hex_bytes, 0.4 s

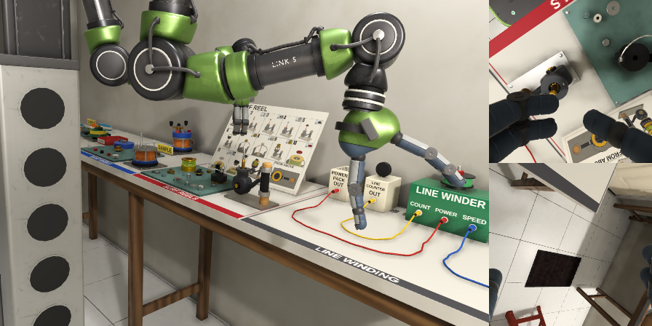R 251 154 539, 52 82 -24, 81 -56 -14, 126, tips 0 -75 146, 12 74 147, -12 74 147. L -10 156 1123, 0 100 1, -16 -1 99, 20, tips 0 19 129, 12 -18 131, -12 -18 131. Base. Camera 338, 1 21 98, 100 -7 0

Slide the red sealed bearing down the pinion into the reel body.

7FF7FD7F9800800800000800800800800800800800800800B5FAE796A7737E98C8D6E800800800800800800800800800800800800
